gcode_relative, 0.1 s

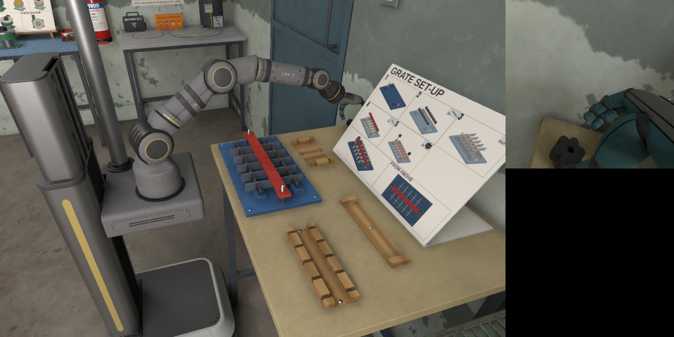R 739 60 912, 32 18 -93, 89 -40 22, 57, tips 12 5 105, 20 74 105, 5 74 106. Base. Camera 112 -843 1408, 23 79 -57, 96 -28 -1

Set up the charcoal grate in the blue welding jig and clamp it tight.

G91 G1 X0.1 Y0.9 Z0.2 A0.2 B-0.2 C0.0 S56.9
